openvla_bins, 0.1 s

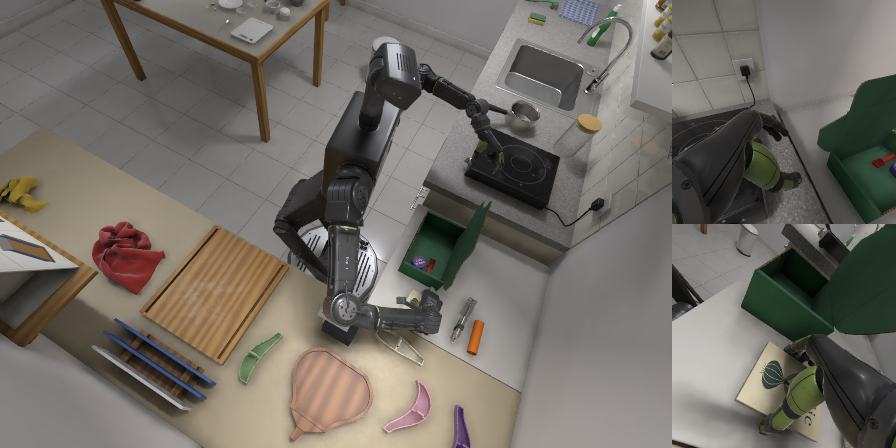R 306 301 1286, -11 45 88, 52 -73 44, 96, tips 15 -18 120, 21 103 125, 5 108 123, -12 96 121, -28 96 107. L 563 -215 1332, -25 88 40, -87 -39 31, 59, tips 15 -10 125, 24 -84 126, 7 -84 125, -10 -40 66, -22 -39 59. Base. Camera 1240, 9 -50 -86

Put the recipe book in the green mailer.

128 127 126 128 128 128 255 128 137 130 128 123 129 128 130 128 128 130 128 128 130 127 128 128 128 128 128 128 158 128 128 128 128 128 128 128 128 128 128 128 128 128 128 128 128 128 128
